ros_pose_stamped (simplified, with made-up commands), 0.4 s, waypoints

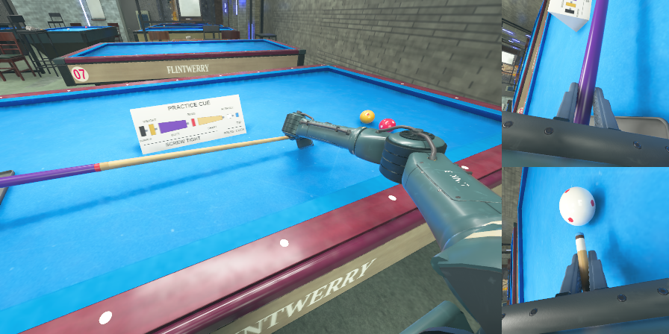R 682 -522 41, 50 -68 -54, -70 5 -72, 11. L 679 382 105, 68 -60 -41, -48 5 -87, 23. Base. Head -24 36. Camera 110 -35 416, 74 -33 -59, -41 -91 0
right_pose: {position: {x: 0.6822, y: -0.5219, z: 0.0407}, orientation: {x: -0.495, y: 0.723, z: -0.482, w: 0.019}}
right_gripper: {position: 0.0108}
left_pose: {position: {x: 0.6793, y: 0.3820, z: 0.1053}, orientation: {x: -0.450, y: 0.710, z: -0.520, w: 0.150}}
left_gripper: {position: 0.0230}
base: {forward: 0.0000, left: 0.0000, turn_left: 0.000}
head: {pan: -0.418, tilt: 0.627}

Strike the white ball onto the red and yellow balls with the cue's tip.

right_pose: {position: {x: 0.6832, y: -0.5246, z: 0.0377}, orientation: {x: -0.495, y: 0.723, z: -0.480, w: 0.019}}
right_gripper: {position: 0.0005}
left_pose: {position: {x: 0.6790, y: 0.3789, z: 0.1043}, orientation: {x: -0.447, y: 0.710, z: -0.523, w: 0.151}}
left_gripper: {position: 0.0005}
base: {forward: 0.0001, left: -0.0001, turn_left: 0.000}
head: {pan: -0.416, tilt: 0.627}
